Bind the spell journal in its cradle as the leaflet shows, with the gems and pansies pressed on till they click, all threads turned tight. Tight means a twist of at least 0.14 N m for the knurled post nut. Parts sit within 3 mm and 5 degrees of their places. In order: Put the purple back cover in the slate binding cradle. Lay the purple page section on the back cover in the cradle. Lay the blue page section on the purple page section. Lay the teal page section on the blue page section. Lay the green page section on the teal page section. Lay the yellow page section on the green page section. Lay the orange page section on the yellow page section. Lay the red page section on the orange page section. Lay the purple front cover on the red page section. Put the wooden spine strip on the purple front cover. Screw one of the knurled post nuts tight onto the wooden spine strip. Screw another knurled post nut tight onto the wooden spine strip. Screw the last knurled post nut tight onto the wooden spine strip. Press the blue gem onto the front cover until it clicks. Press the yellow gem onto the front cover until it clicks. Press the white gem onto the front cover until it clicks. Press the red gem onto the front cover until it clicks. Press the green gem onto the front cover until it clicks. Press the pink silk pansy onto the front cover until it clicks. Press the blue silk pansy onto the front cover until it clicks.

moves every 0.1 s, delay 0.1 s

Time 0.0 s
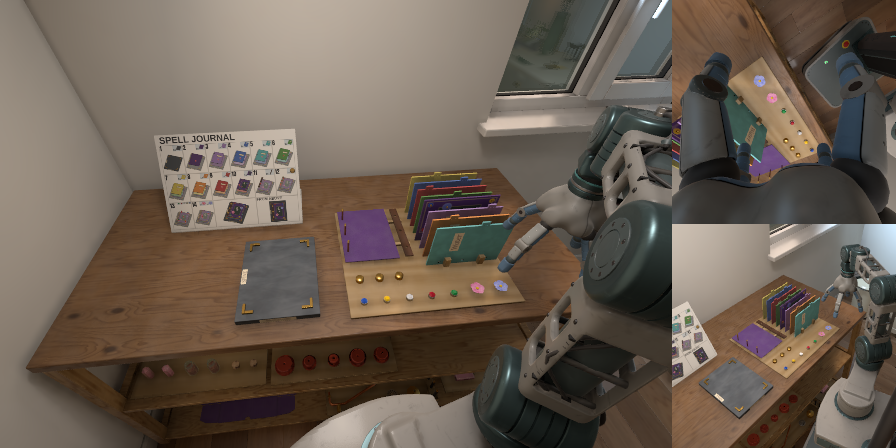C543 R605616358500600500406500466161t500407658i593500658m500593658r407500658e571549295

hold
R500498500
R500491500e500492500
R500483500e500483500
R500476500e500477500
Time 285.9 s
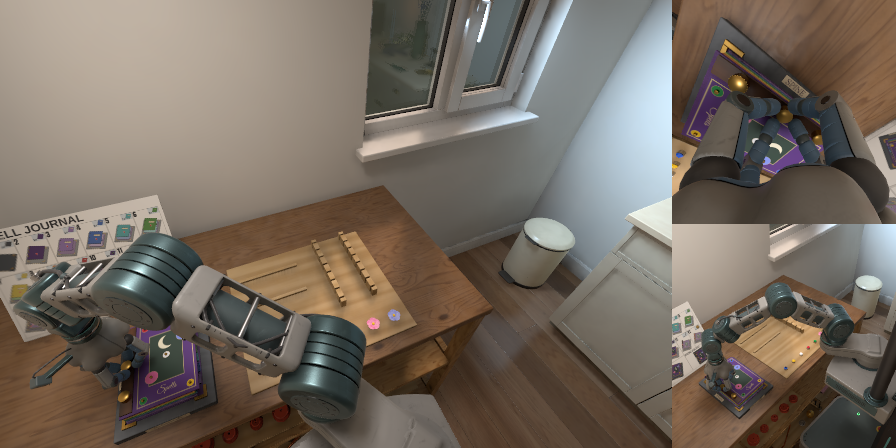C543 R380678327501600500471500596023t500480657i520500656m500522657r479500657e442579313

Rr497500500
hold
hold
Ri501500500
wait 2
R501487500500497501500t500498500i502500500m500501500r498500500
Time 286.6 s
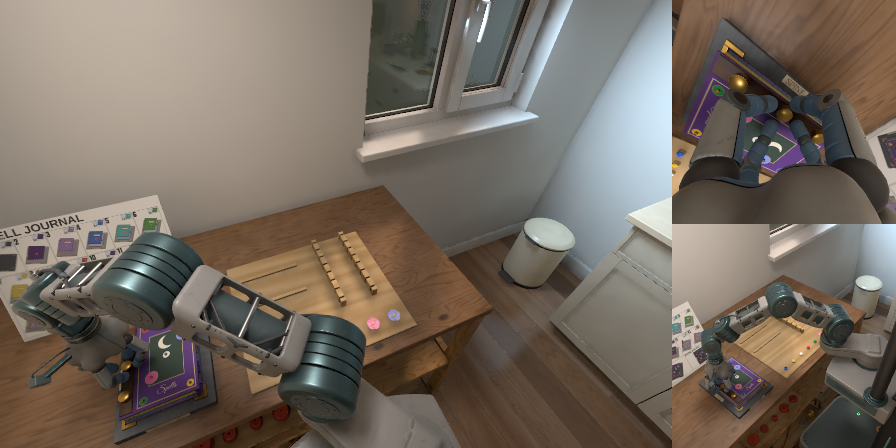C543 R380677327501600500471500596031t500475658i525500657m500525658r475500657e443579313

R506477500500494501500t500503500i497500500m500496500r503500500
R524479501500490500500t500507497i491500496m500490496r509500496
R543490502500487499500t500504500i496500500m500496500r504500500e534474507
R556497503500486500500t500507497i489500495m500488495r511500495
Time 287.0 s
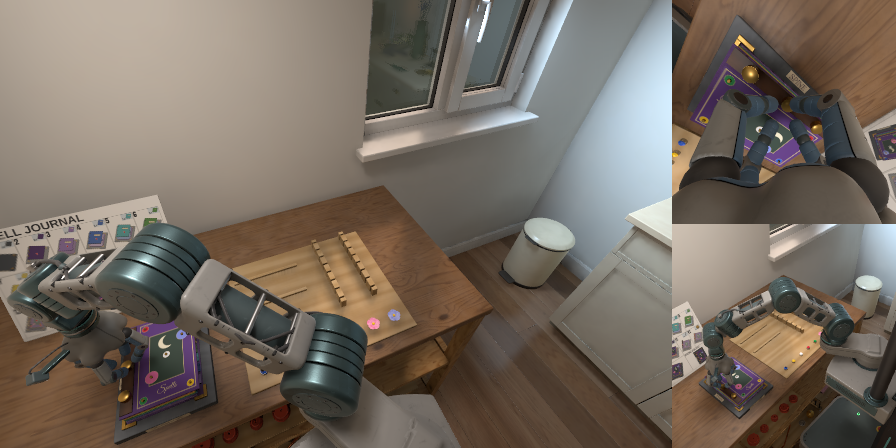C543 R384671327500600500464500593026t500478657i522500657m500522657r478500657e447573313

R561499503499486500500t500499502i502500502m500502502r498500502
R563500501499485499500t500505498i492500497m500492497r508500497
R562501501500485499500t500497502i505500503m500506503r495500503
R563501502500486499500m500505502
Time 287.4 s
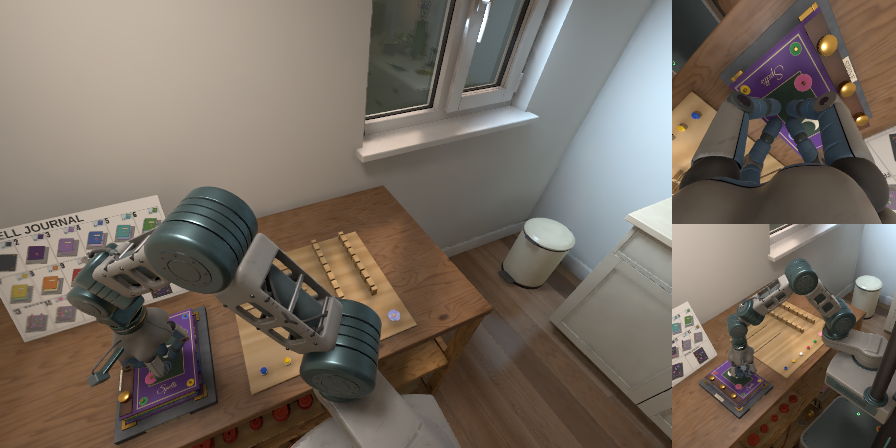C543 R411670328499600500443500582014t500482656i516500655m500515655r484500655e470560317

R562500502499486499500
R562500502499486499500
R561502502500486499500
R554507502500486499500
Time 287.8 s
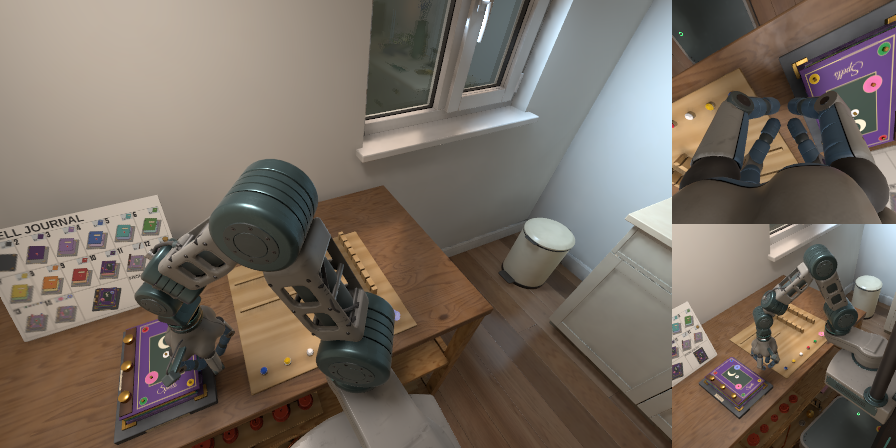C543 R437671329499600500427499569023t500479658i521500657m500521657r479500657e489553318

R543514502500486499500
R529521501499486499500e509505509
R519525501500486499500e499510511
R513523501500487500500
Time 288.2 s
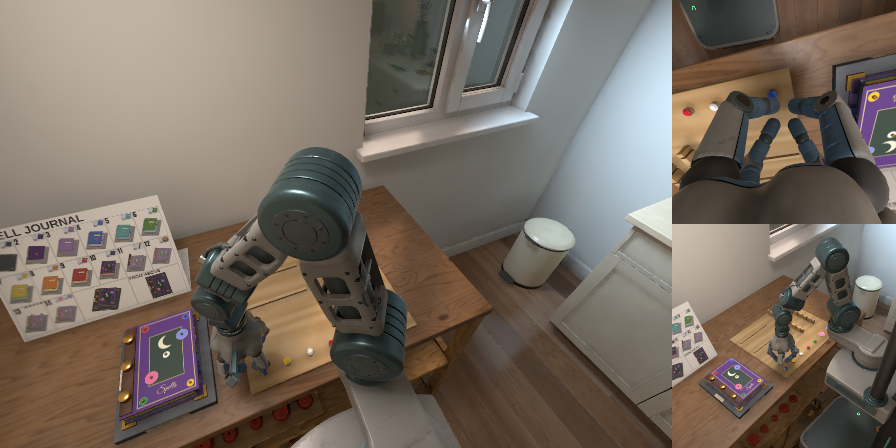C543 R453677329500600500415500552023t500479658i521500657m500521658r479500657e494554321

R508519500500489500500
R505513499499492500500
R503508500500494500500e501505502
R502503501
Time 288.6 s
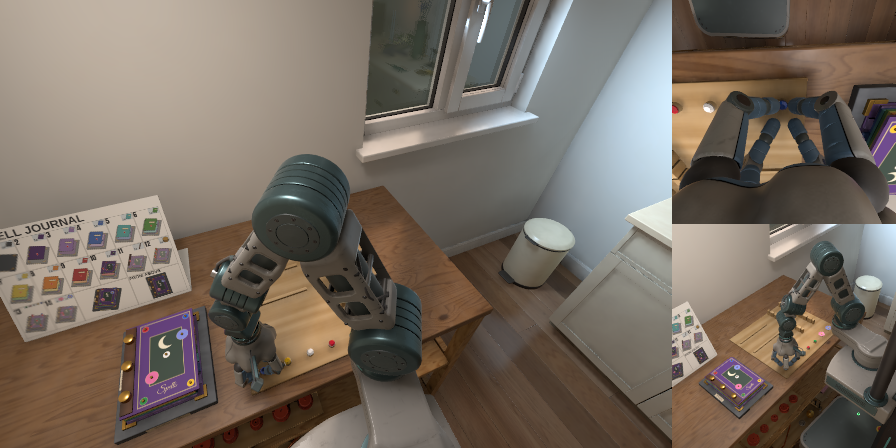C543 R456684329500600500408500540023t500479658i521500657m500521658r479500657e492556323

hold
hold
hold
hold
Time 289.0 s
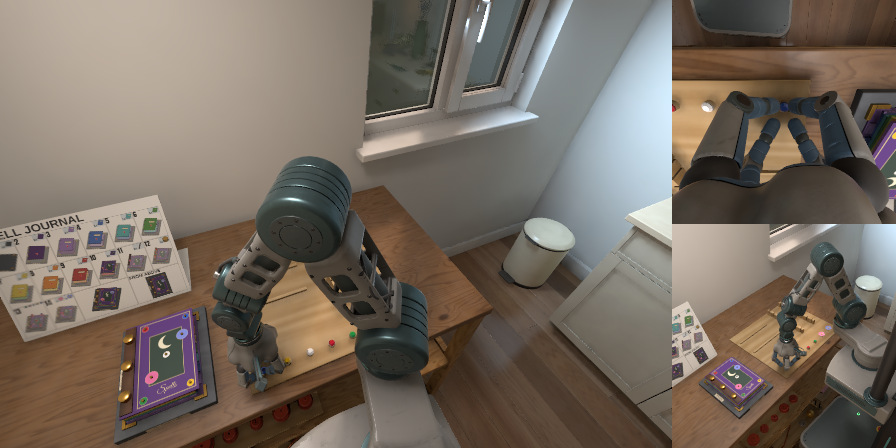C543 R457685330500600500407500538023t500479658i521500657m500521658r479500657e492557323

hold
hold
R500508500
R500516500
R500516501
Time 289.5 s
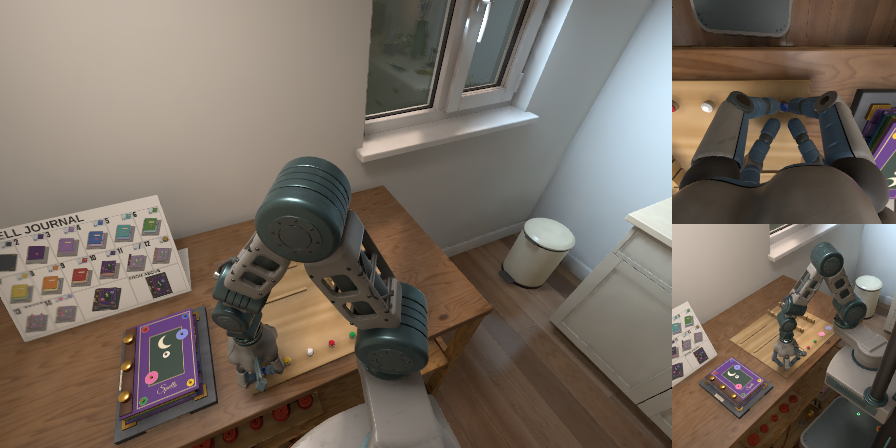C543 R456687330500600500407500538023t500479658i521500657m500521658r479500657e489559323

R500511501
R501505500
hold
R500501500
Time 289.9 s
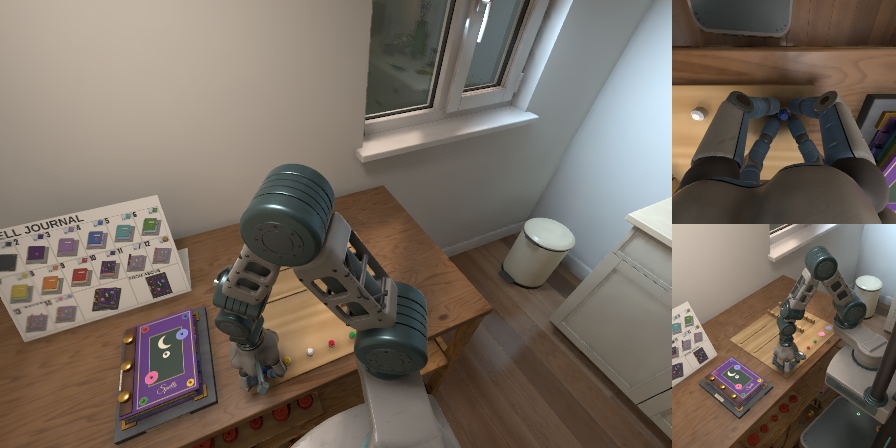C543 R457691330500600500407500538023t500479658i521500657m500521657r479500657e487560324

Rt500505500i495500500m500495500r505500500
hold
Rt500506500i495500500m500495500r505500500
Rt500506499i495500500m500494500r505500500
Rt500507499i499500500m500497500r501500500
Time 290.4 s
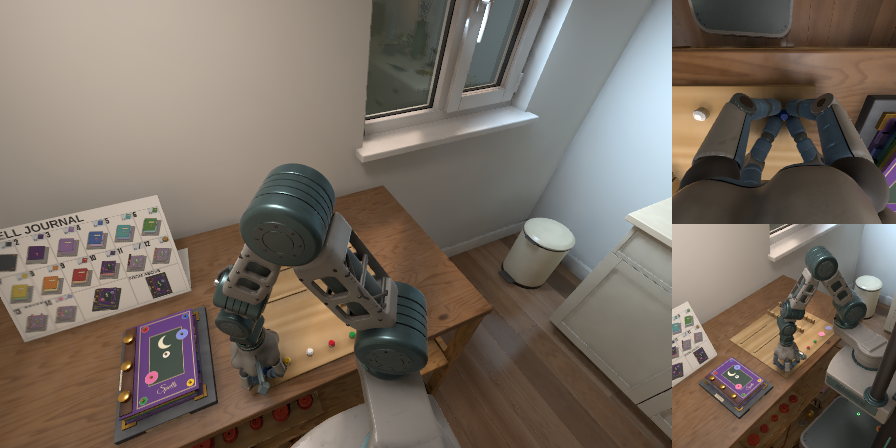C543 R457691330501600500407501538016t500482658i517500658m500517658r483500658e487560324

Rt500503499i498500499m500498499r502500499
Ri497500498m500497498r503500498
Rt500502498i496500498r504500498
Ri497500499r503500499
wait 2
R499499500
R499495500
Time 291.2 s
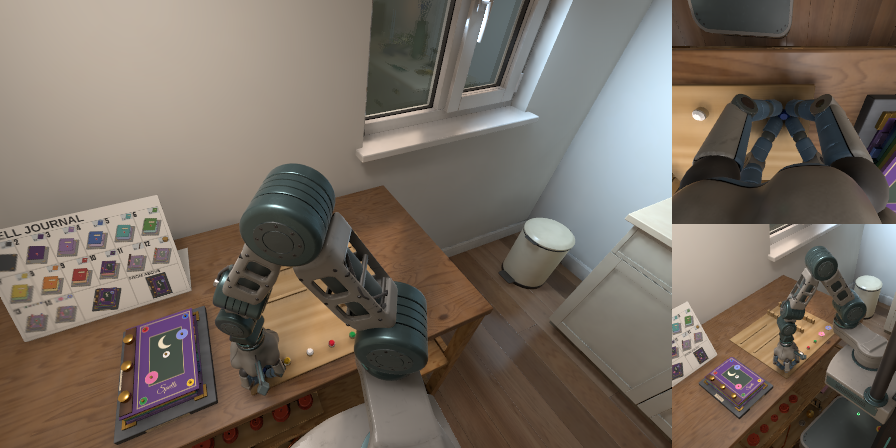C543 R457691330500600500407500538014t500484658i516500658m500516658r484500658e487560324

R498481501
R497467502
R496460503
R492463505
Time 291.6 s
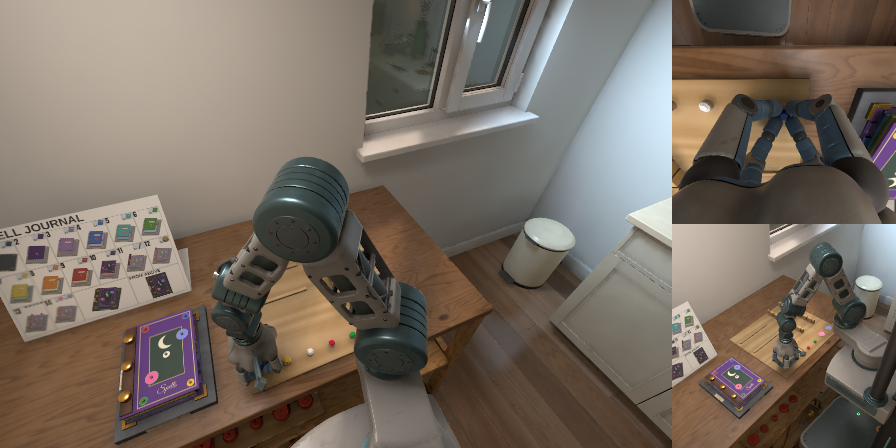C543 R456681330500600500407500538013t500484658i516500658m500516658r484500658e496555322

R480473511
R467485518
R457494523
R453498526
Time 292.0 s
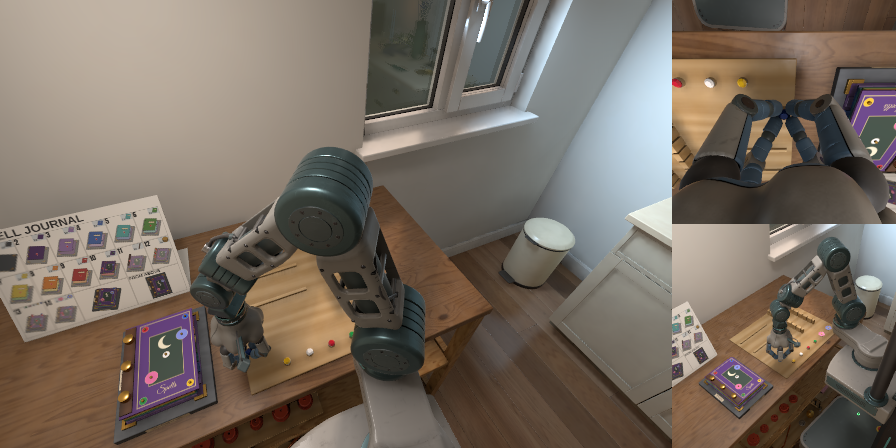C543 R446672336500600500407500538013t500484658i516500658m500516658r484500658e493556324

R451500527
R450500528
R450500527500500501500
R451500527
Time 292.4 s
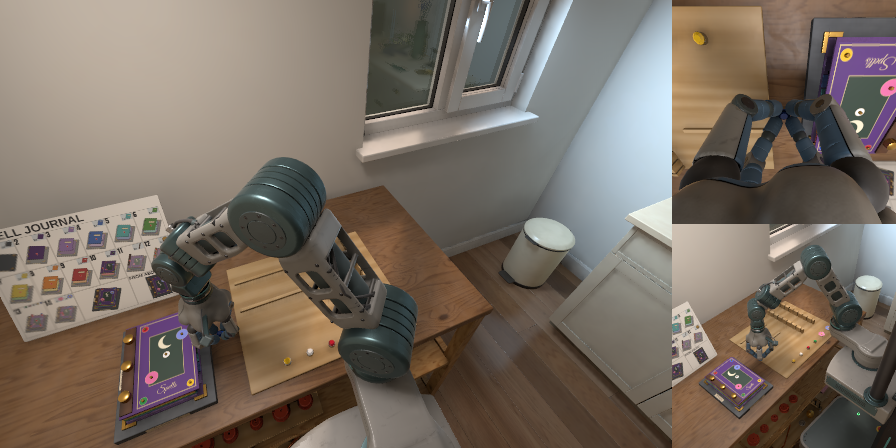C543 R426671347501600499407501538013t500484658i516500658m500516658r484500658e478563329

R451500527
R452501526
R462505521
R474508514
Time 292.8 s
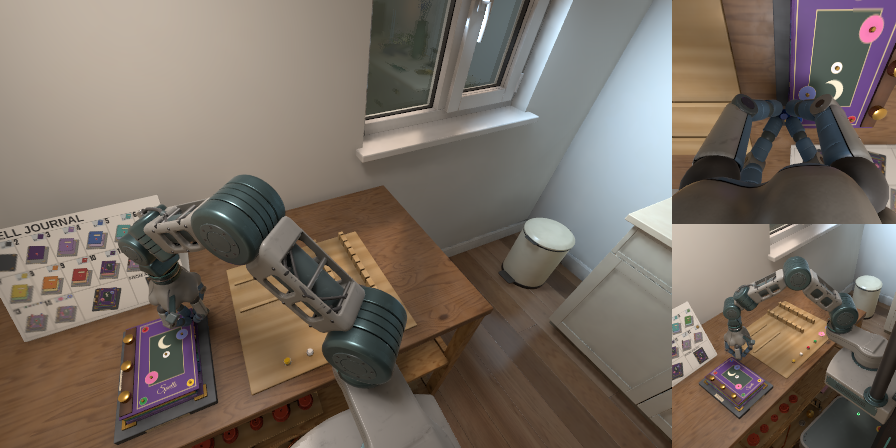C543 R406672358500600499407501538013t500484658i516500658m500516658r484500658e463574334

R487508507
R495507503
R499504500
hold
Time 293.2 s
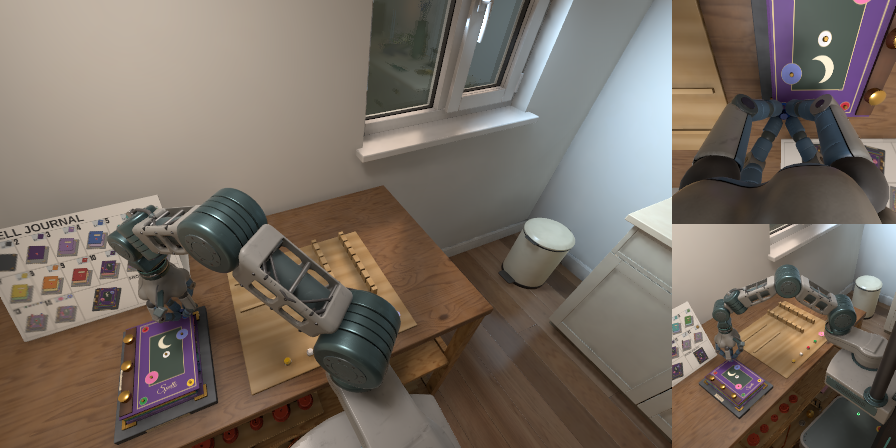C543 R401675360500600499407500538013t500484658i516500658m500516658r484500658e460577335

hold
R501500500
hold
hold
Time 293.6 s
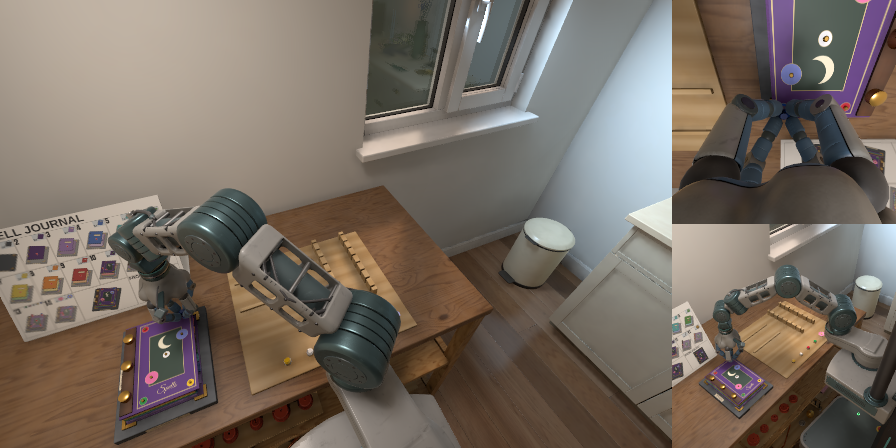C543 R401675360500600500407500538013t500484658i516500658m500516658r484500658e460577335

hold
R500502500t500504498i493501496m500494497r507501496
R501504501i492501496m500493497r508501496
R501504501i492501496r508501496
R500504500i493501497m500493497r507501497
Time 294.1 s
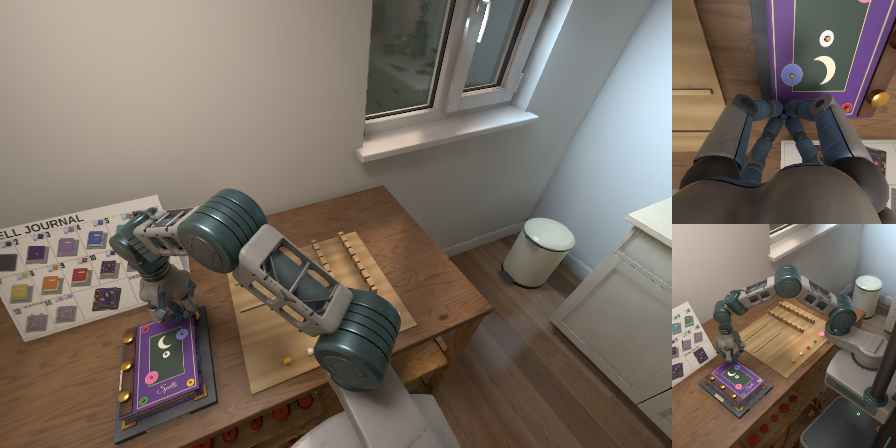C543 R401676361500600500407500538012t500484657i515500657m500516658r485500657e460578335

R500504500t500504499i493501497r507501497
R500505500i493501497r507501497
R500505500
R500506500
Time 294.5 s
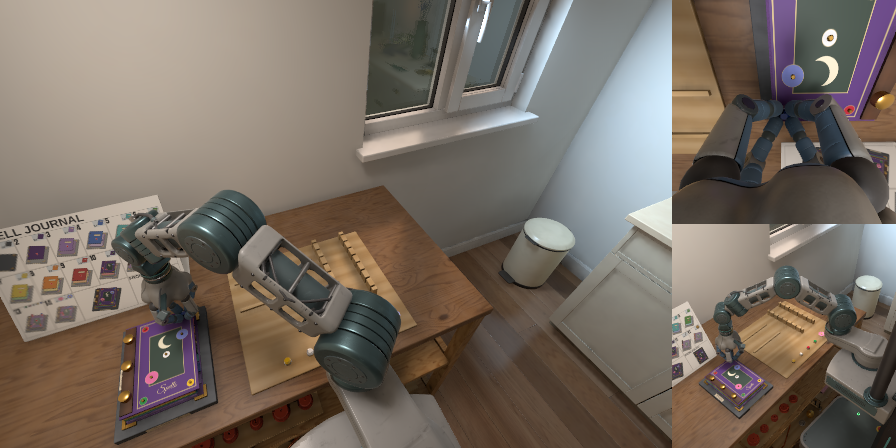C543 R401678361500600500407500538012t500485658i515500657m500516658r485500657e460578335

hold
hold
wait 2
R501500500
R501497500
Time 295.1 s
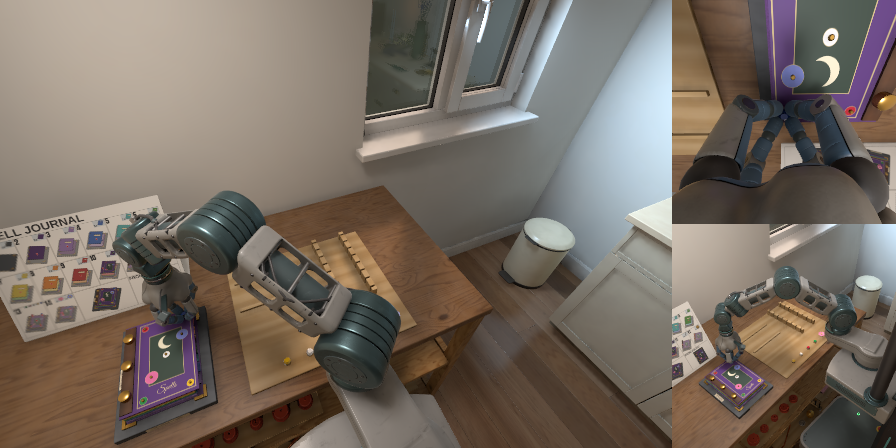C543 R401678361499600500407499538012t500485658i515500657m500516658r485500657e459579335

R501496500
hold
hold
R500501500t500502498i497500498r503500498
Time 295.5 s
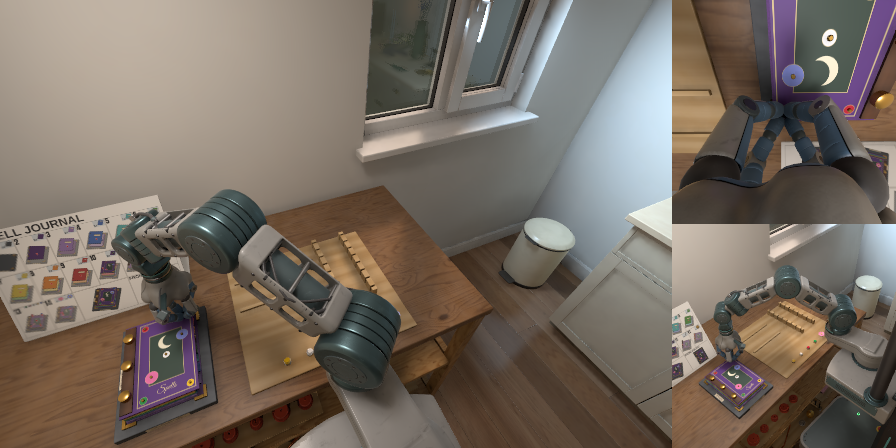C543 R401677361500600500407500538007t500487657i512500656m500513656r488500656e460578335

Rt500502499
R501494499t500501499i499500499m500498499r501500499
R503483499t500500501i500500501m500501500r500500501
R515479495t500495501i505500501m500505501r495500501
R534487488t500492501i508500501m500508501r492500501
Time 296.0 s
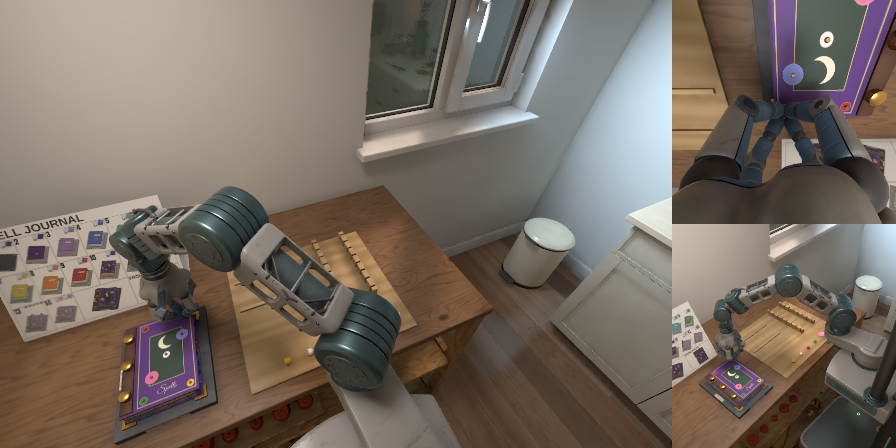C543 R404672360499600500407500538009t500486657i513500656m500514657r487500656e463574334

R549495483r492500501
R555499480i505500501
R556499479t500498500m500502500
R557500479
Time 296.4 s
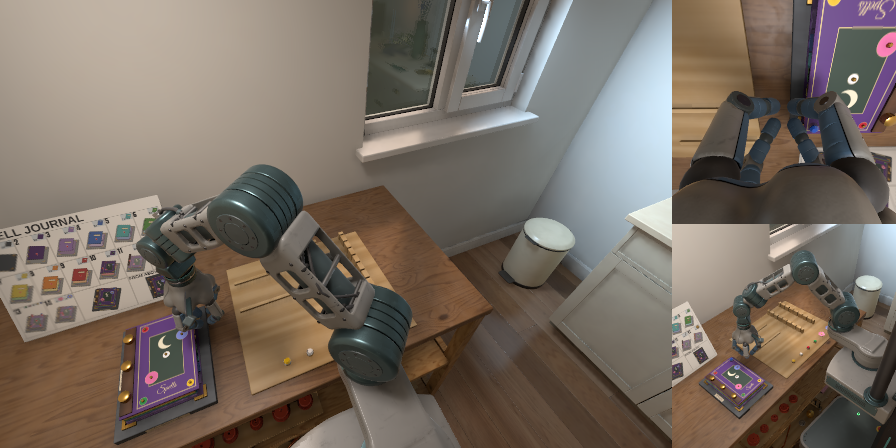C543 R425671352499600500407499538022t500479657i520500657m500521657r480500657e479563330

R557500480i501500500r499500500
R556500480
R556500480
R556500479
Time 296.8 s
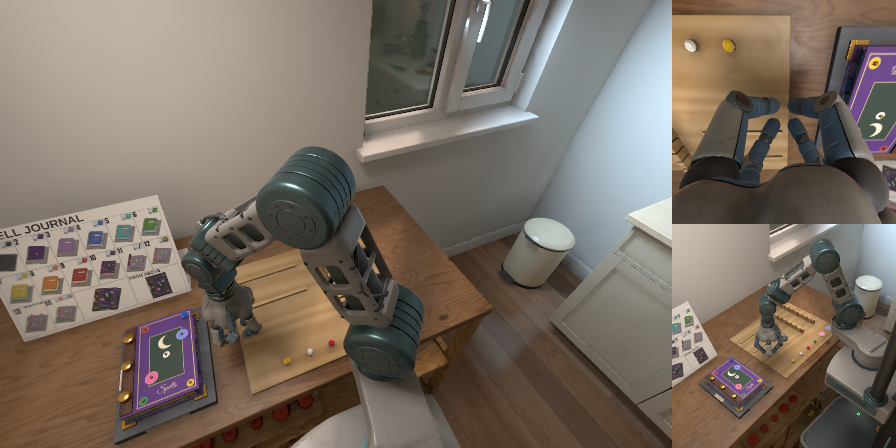C543 R448671344499600500407499538023t500479657i521500657m500521657r479500657e497555326

R551504481
R541511485e524496496
R529519490e511503502
R520524493e498508505
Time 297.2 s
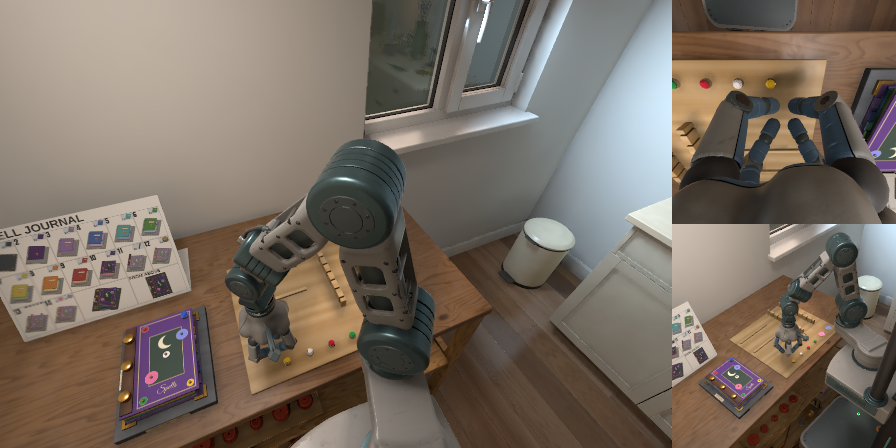C543 R464674338499600500407499538023t500479657i521500657m500521657r479500657e507552324

R513523495500500499500e492509504
R508520497e492510504
R505515498e495509503
R504509499e497507502
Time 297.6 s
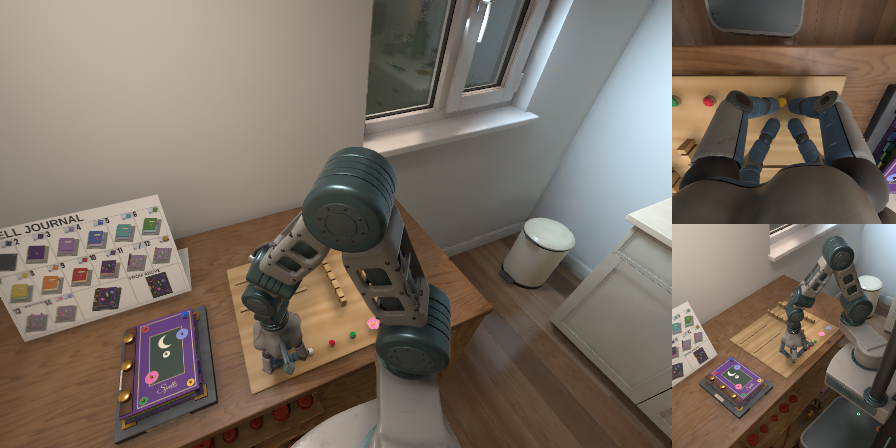C543 R470683336500600500407500538023t500479657i521500657m500521657r479500657e506556325

R502505499e501502500
hold
hold
hold
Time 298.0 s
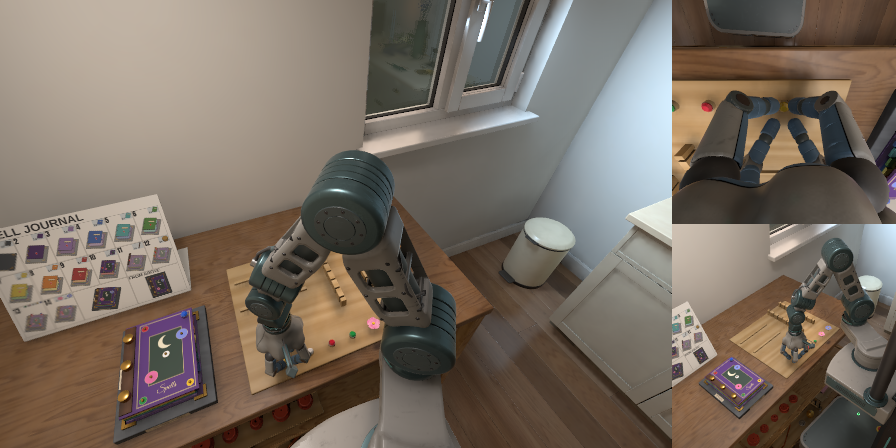C543 R470684335500600500407500538023t500479657i521500657m500521657r479500657e505557325

hold
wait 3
R500508500
R500515500
R500516501500499500500
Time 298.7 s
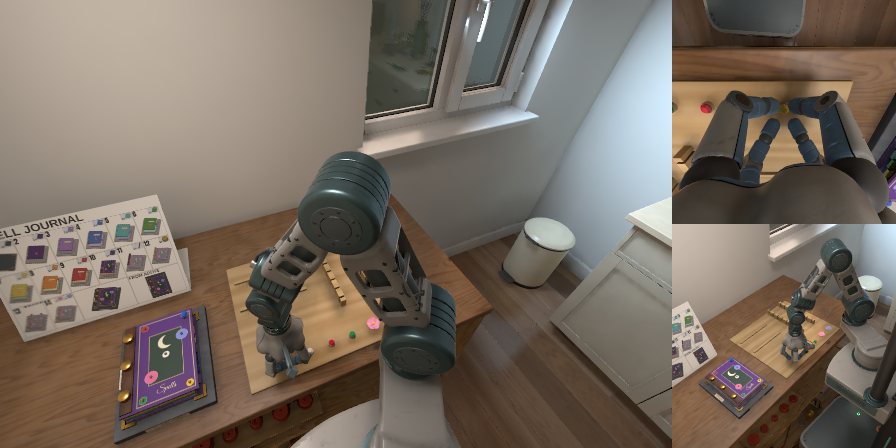C543 R470687335500600500407500538023t500479657i521500657m500521657r479500657e504557326

R500511501
R500505500500500500500
hold
hold
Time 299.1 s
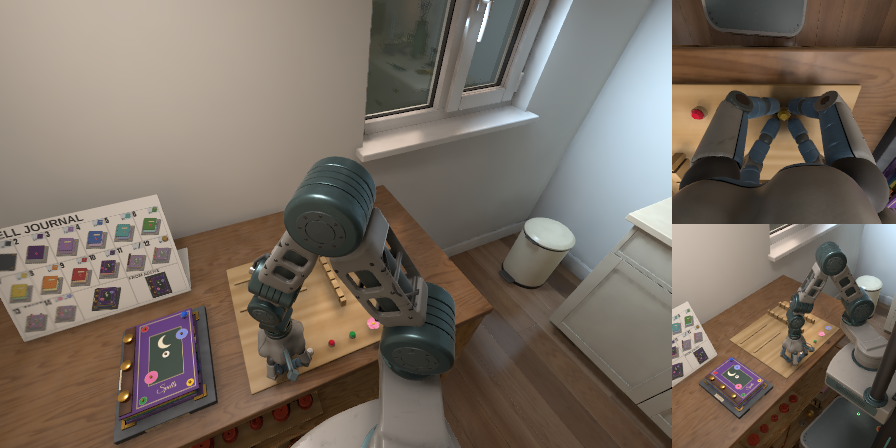C543 R470690336500600500407500537023t500479657i521500657m500521657r479500657e500560327

Rt500505500i496500500m500496500r504500500
hold
Rt500505500i496500500m500496500r505500500
Rt500505500i496500500m500496500r505500500
Rt500505500i496500500m500495500r505500500
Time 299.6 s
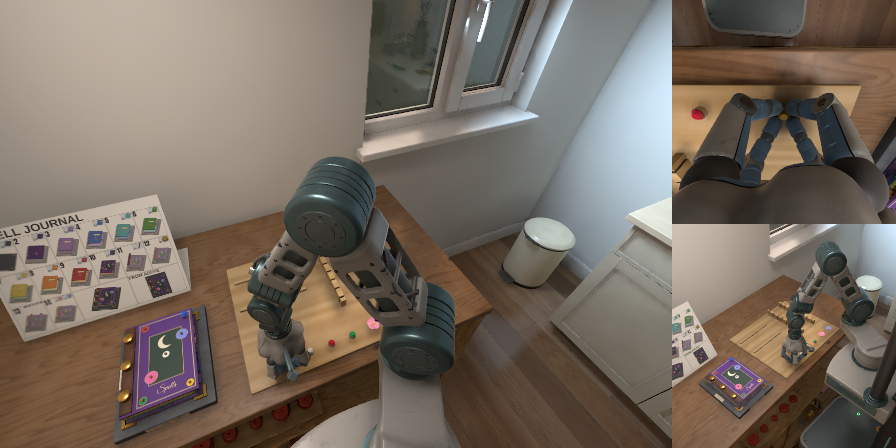C543 R470690336500600500407500537015t500483658i517500657m500517658r483500658e500560327

Rt500501500i499500500m500499500r501500500
Rt500502499i498500499m500498499r502500499
Rt500502498m500498498r502500498
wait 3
R500499500
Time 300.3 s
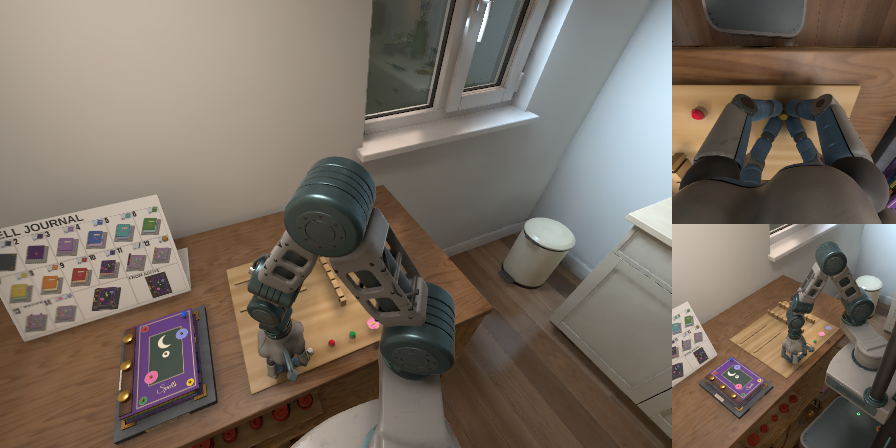C543 R470690336500600500407500537014t500484657i516500657m500517657r483500657e500560327

R500494500
R499480500
R497466499
R495460498
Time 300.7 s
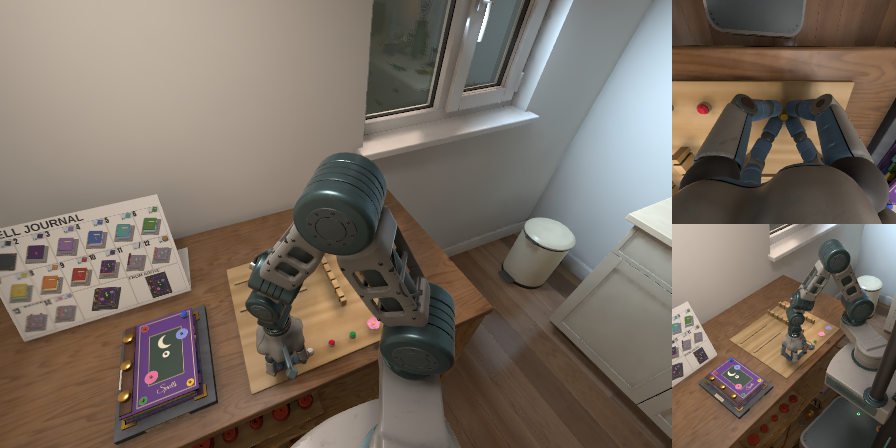C543 R470685335500600500407500537014t500484657i516500658m500517657r483500657e503558326

R491462497
R477474493
R462486488
R450495484
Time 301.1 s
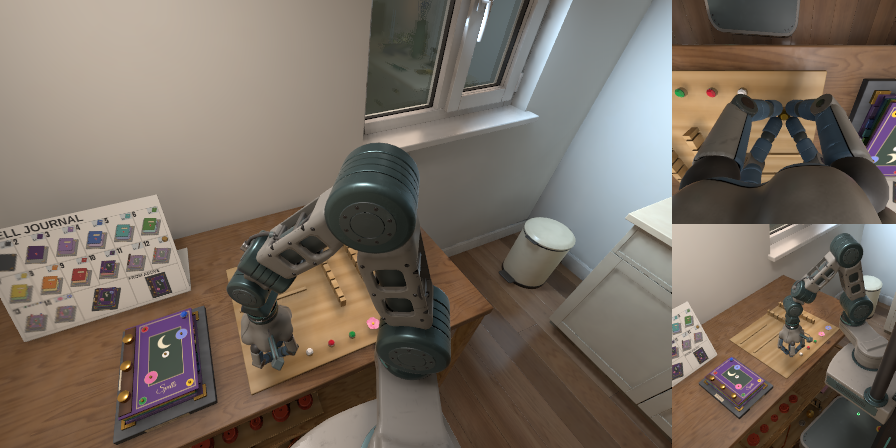C543 R461671333500600500407500537014t500484657i516500658m500517657r483500657e508553322

R446498483
R445500482
R445501482
R444500483
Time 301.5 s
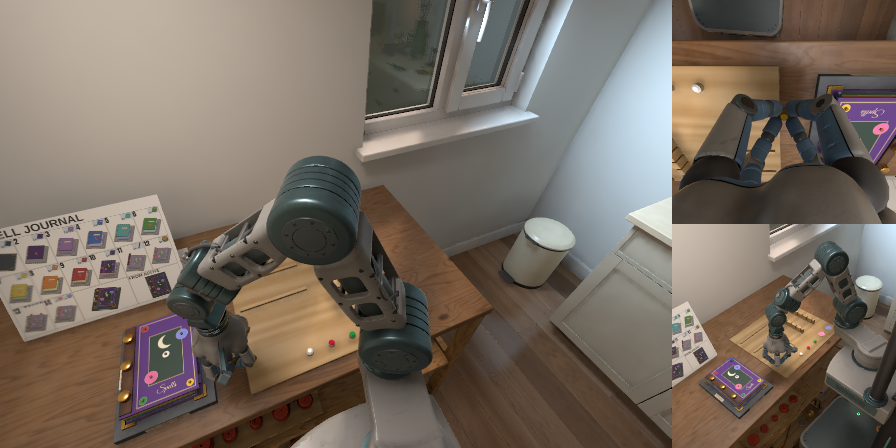C543 R438671325501600500407501537014t500484657i516500658m500517657r483500657e491557320

R447500483
R457504486
R469508490
R484509495e488512499
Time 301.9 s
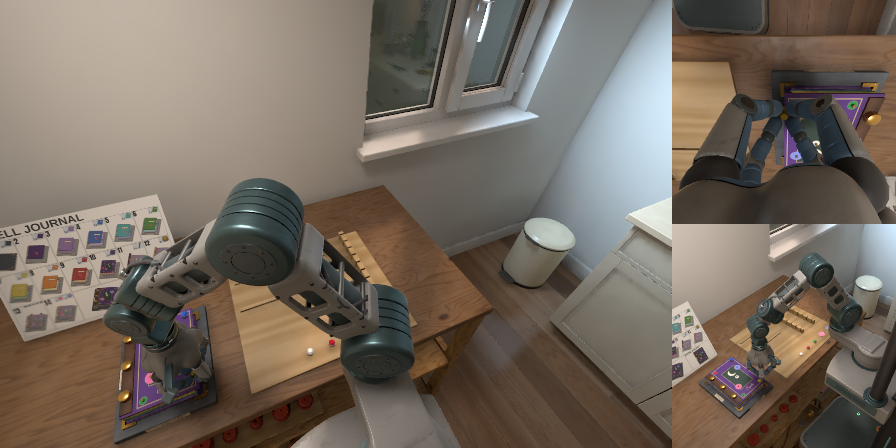C543 R420672320501600500407501537014t500484657i516500658m500517657r483500657e476562317

R495508499e496507501
hold
hold
hold
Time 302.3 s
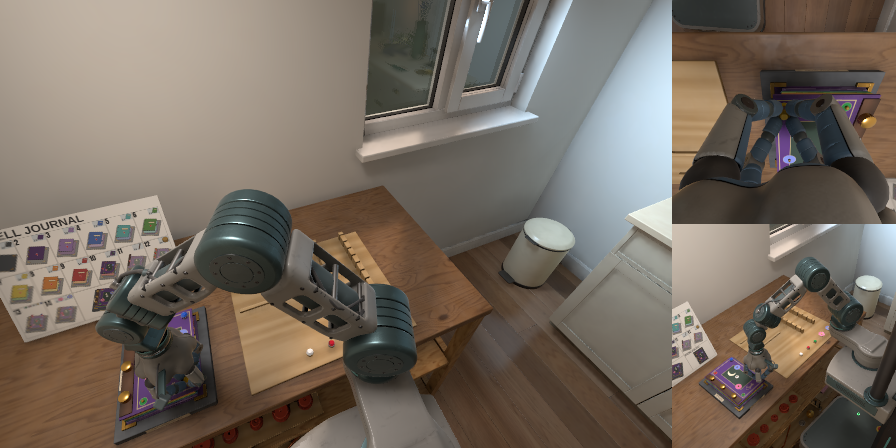C543 R419675319500600500407500537014t500484657i516500658m500517657r483500657e475565317

R501500500
hold
hold
hold
R500502500i496500498m500496498r504501498
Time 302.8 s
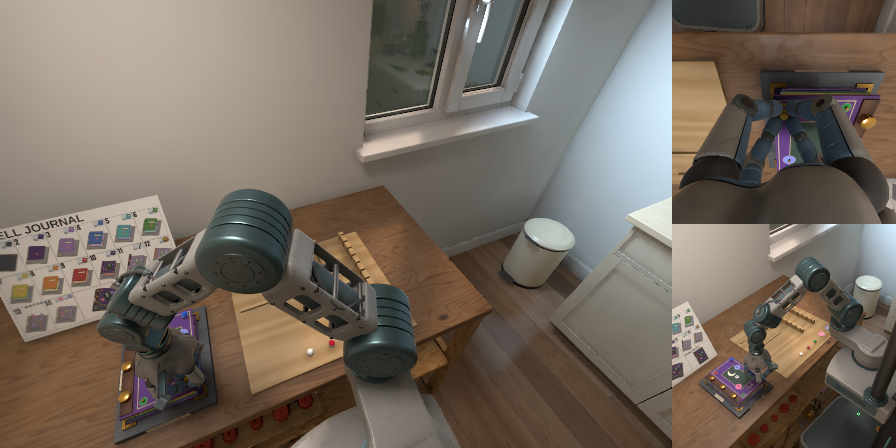C543 R419675319500600500407500537014t500484657i516500658m500517657r483500657e475565317

R500504500t500503499i494500497m500494498r506501498
R500505499m500494497r506501497
R500505500t500504498
R500504500r506501497
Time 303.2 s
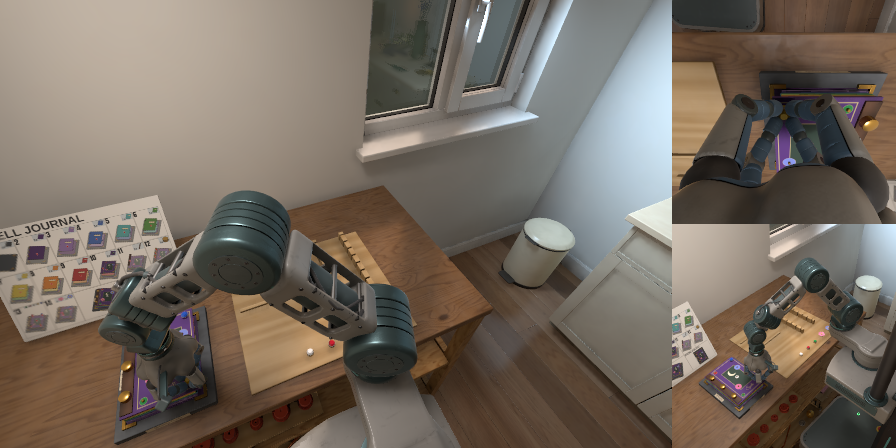C543 R419677319500600500407500537013t500484658i516500657m500516657r484500657e474566317

R500504500r505501498
R500505500r505501498
R500506500
hold
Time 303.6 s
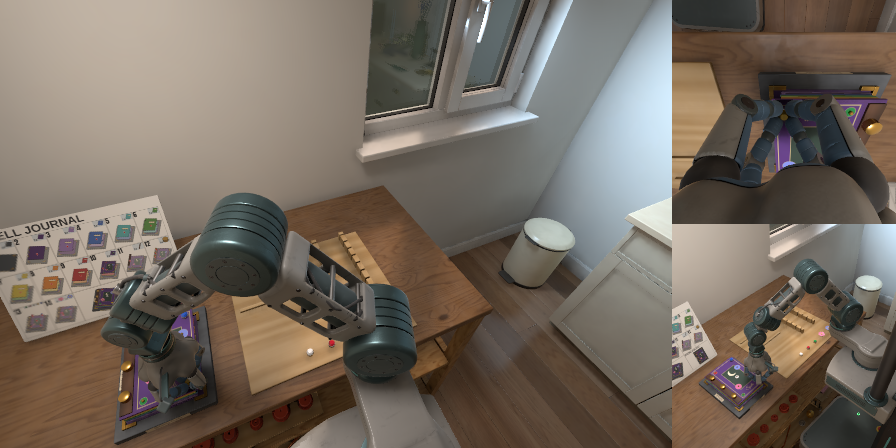C543 R419679319500600500407500537013t500485657i516500657m500516657r484500657e473566317

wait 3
R500500500
R500496500
hold
hold
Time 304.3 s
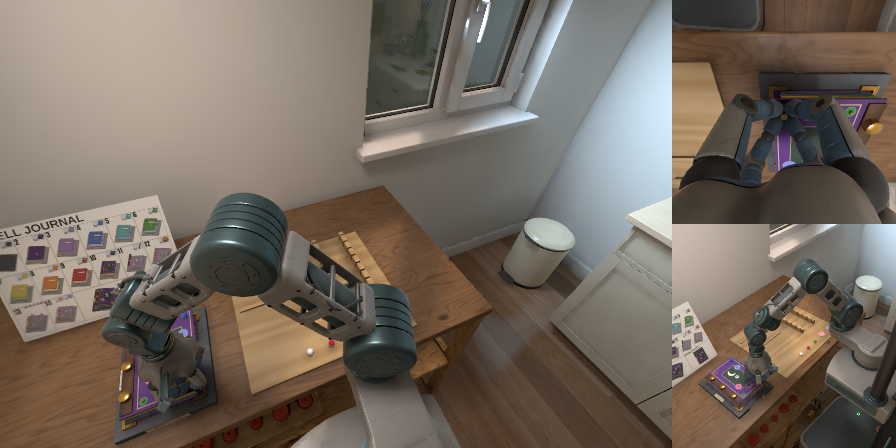C543 R419678319500600500407500537011t500485657i515500657m500515656r484500657e474566317

Rt500502500r505501498
Rt500501500m499497499r505501498
Rr505501498
R501494500i499500499m500499499r502500499
R503483500t500500499i501500500m500501500r499500500
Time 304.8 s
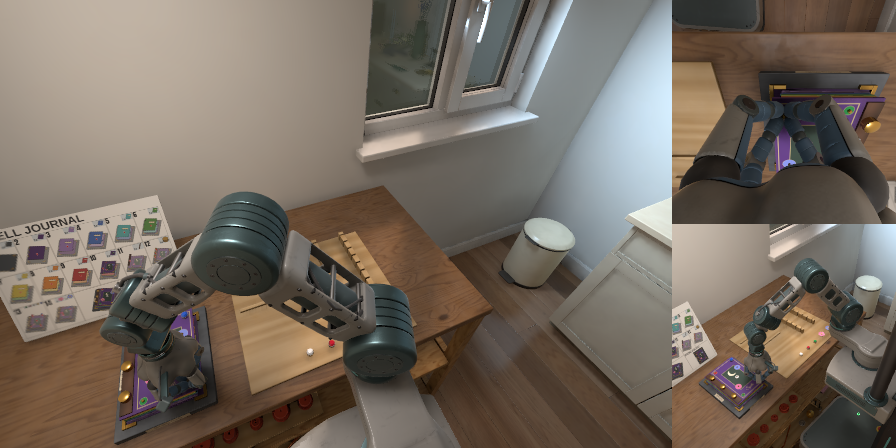C543 R419678319500600500407500537008t500487657i513500656m500513656r487500656e474565317

R514479504t500496500i504500501m500504501r495500501
R532486511t500493501i507500501m500506501r492500501
R547495516t500493501i507500501m500506501
R553499518i505500501m500505501
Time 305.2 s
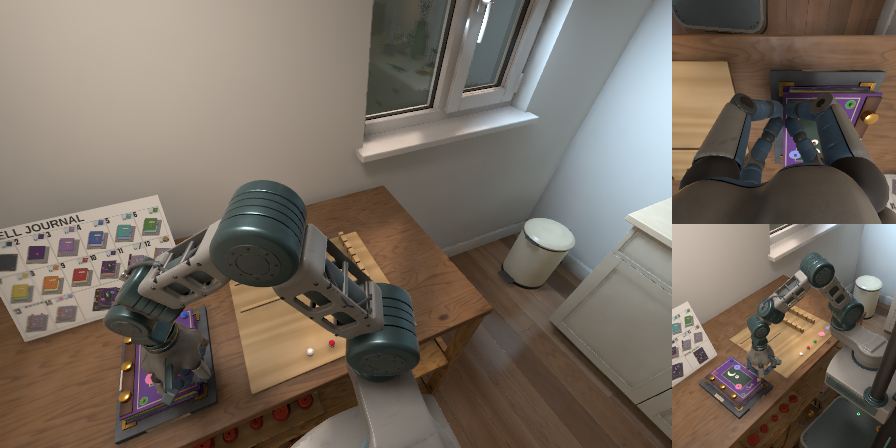C543 R428671322500600500407500537016t500482657i517500656m500517656r482500657e486560319

R554500518
R555500519
R555500519
R555499519
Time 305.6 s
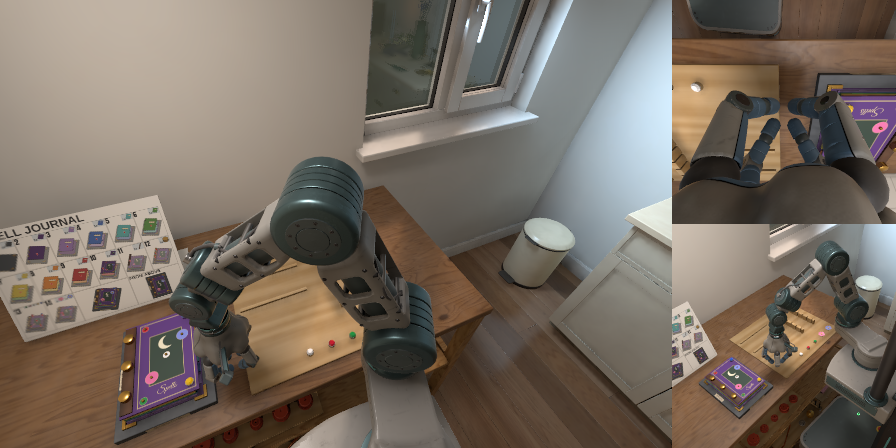C543 R450671330500600500407499537023t500479657i520500657m500521657r479500657e503554322

R554500518
R553501518
R547506516e532500502
R537513513e521504503
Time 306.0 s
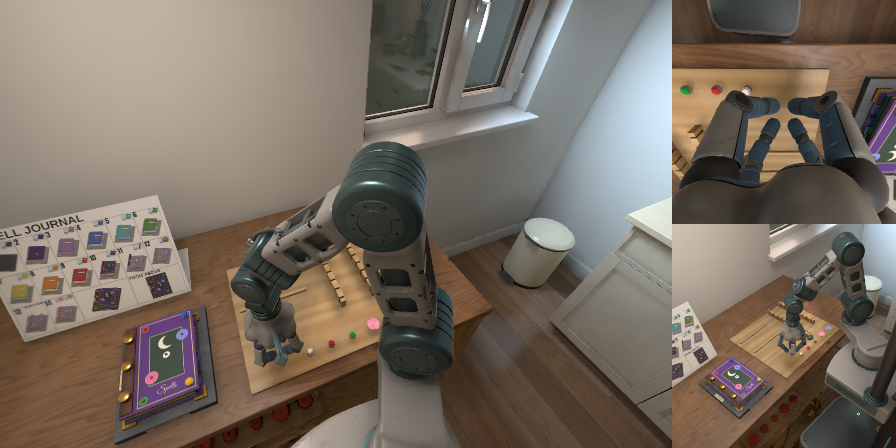C543 R472671337499600500407499537023t500479657i520500657m500521657r479500657e519552323

R526520509e507507505
R516523506e496508507
R510522504
R508518503
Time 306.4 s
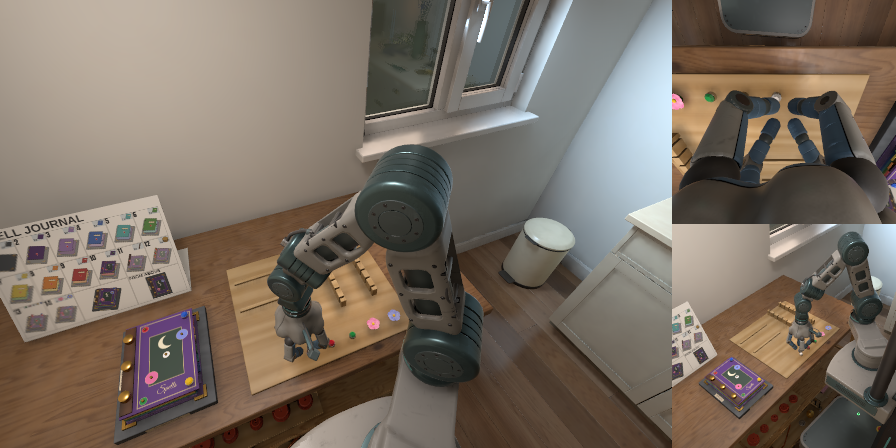C543 R481679340500600500407500537023t500479657i520500657m500521657r479500657e520554324

R506513502
R504509501e500505502
R502505500e501504500
Re501502499
